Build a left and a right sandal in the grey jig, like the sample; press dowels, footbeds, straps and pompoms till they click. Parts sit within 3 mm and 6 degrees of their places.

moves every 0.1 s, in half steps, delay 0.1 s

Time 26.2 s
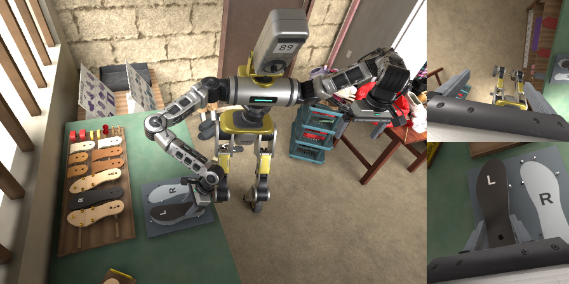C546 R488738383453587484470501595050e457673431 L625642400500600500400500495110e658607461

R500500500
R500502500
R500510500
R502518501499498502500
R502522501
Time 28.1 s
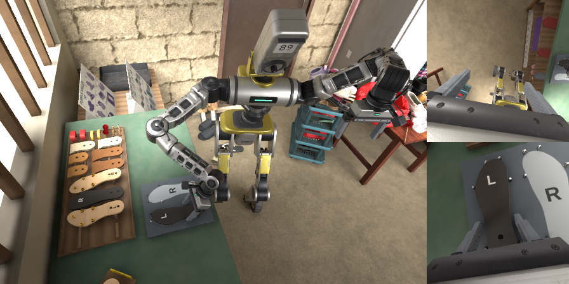C546 R489745383452586484469501595067e458676431 L625642400500600500400500495110e658607461

R455460499503500495500
R428468499503500490500e453470548
R407478501504500488500
R398486506504500488500
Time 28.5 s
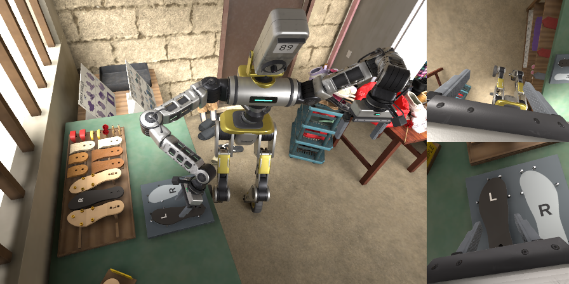C546 R479737383456588485469501595067e451671437 L625642400500600500400500495110e658607461

R397490508504500488500
R398492510504502488500
R399494513504502488500
R399494517504500488500
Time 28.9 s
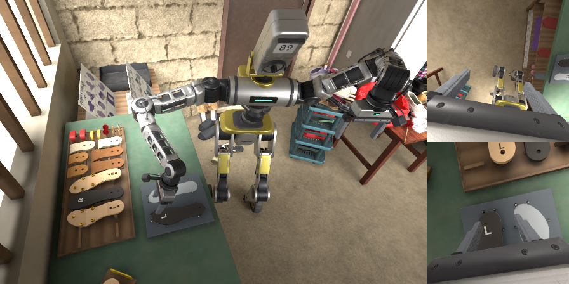C546 R456734384464593488470500595067e441668452 L625642400500600500400500495110e658607461

R397494521504500488500
R398494524504500488500
R400496527504500488500
R401496530504500488500
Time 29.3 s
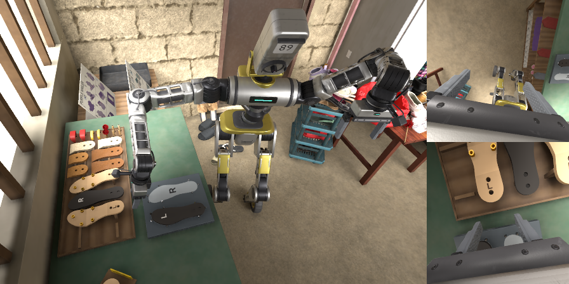C546 R433733389473596491470500595067e436667463 L625642400500600500400500495110e658607461

R402494533504500488500
R405500536504500488500
R412506535504500488500
R434514527504500493500
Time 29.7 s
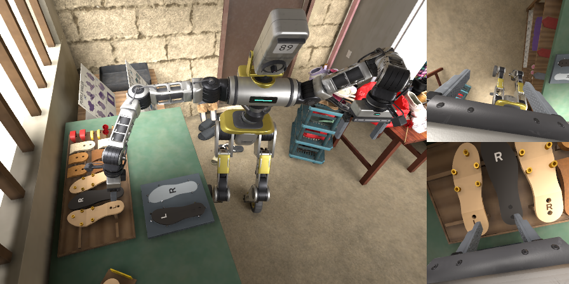C546 R411732396483598494470500595067e435666469 L625642400500600500400500495110e658607461

R462520516502500496500
R482514509
hold
hold
